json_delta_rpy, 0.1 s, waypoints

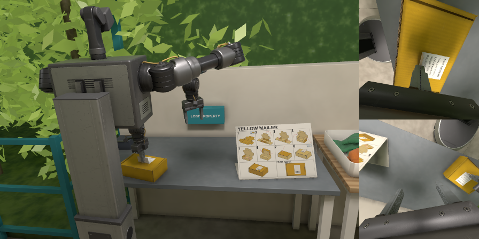R 436 -298 1122, 14 1 -99, -57 82 -8, 80. L 389 16 887, 10 -3 -100, 97 -22 10, 0. Base. Camera -974 -597 1624, 91 25 -33, 24 -97 -8

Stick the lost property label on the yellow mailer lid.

{"right": {"position": {"x": 0.7, "y": -0.5, "z": -0.9}, "rotation": {"roll": -0.1, "pitch": 0.0, "yaw": 0.5}}, "left": {"position": {"x": -0.4, "y": -0.4, "z": -6.5}, "rotation": {"roll": 0.1, "pitch": 0.3, "yaw": 0.0}}}
